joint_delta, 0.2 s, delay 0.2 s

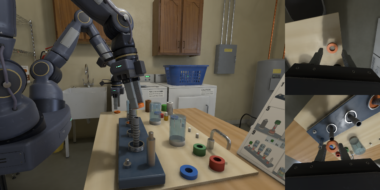R joints -48 17 -46 118 -25 43 55, 415 -234 183, 20 -15 -97, 58 82 -1, 37. L joints -7 32 -20 115 -18 32 -14, 408 267 52, 0 0 -100, 32 95 0, 57. Torso joints 571. Base. Camera 315 -646 280, 27 95 -17, 96 -27 0

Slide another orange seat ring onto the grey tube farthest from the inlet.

R501506500516498478507463 L500500500501500500500500 B500500500
